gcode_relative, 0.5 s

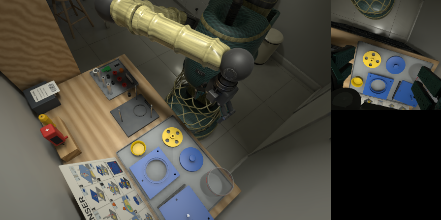R 511 170 281, 0 0 -100, 25 97 0, 112. Camera 915 197 879, -42 -22 -88, -60 80 9

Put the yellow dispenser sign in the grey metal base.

G91 G1 X11.5 Y-34.3 Z-0.1 A0.2 B0.0 C-3.9 S112.0
